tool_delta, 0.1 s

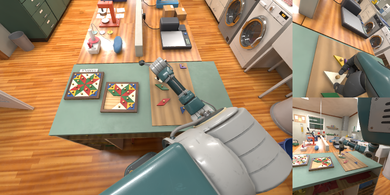R 88 632 522, 1 100 0, 38 0 93, 11, tips 15 28 124, 15 66 125, 6 44 74, -10 41 66, -22 39 59. Base. Head -32 60. Camera 695, 0 87 49, 100 0 0

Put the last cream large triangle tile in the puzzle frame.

R491516503500499504501t500500500i500500500m500500500r500500500l500500500 B500500500
